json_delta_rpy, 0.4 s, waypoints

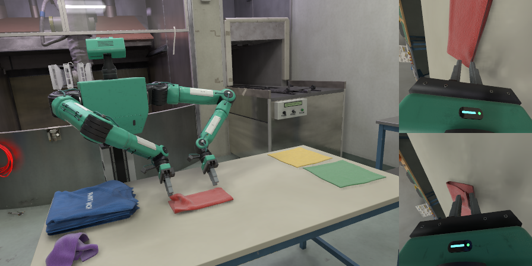R 468 121 842, 73 -7 -68, -68 7 -73, 20. L 494 347 842, 73 -8 -68, -68 7 -73, 20. Base. Camera 1546 -249 1383, -87 44 -23, 46 88 -7

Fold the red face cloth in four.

{"right": {"position": {"x": -14.9, "y": 1.1, "z": 34.9}, "rotation": {"roll": 0.9, "pitch": 13.1, "yaw": 0.1}}, "left": {"position": {"x": -13.5, "y": 1.9, "z": 35.0}, "rotation": {"roll": 1.4, "pitch": 12.9, "yaw": 0.2}}, "base": {"forward": -0.1, "left": 0.1, "turn_left": 0.0}}
